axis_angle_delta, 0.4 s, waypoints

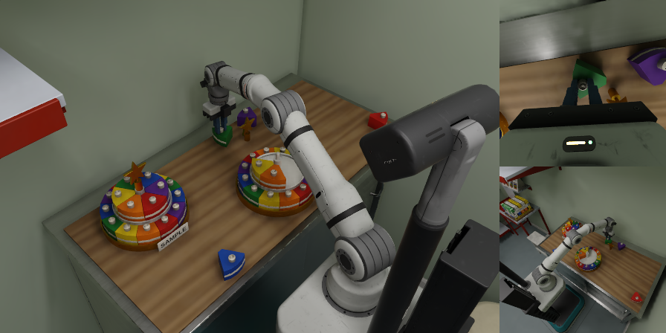R 758 -187 968, 0 -1 -100, -7 -100 1, 18. Base. Camera -180 646 1941, 51 -53 -68, -72 -69 0

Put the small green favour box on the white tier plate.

position: -1.3 1.1 2.0; rotation: 0.00 0.01 -1.00 6.3; gripper: 1.5
base: 0.0 0.0 0.0
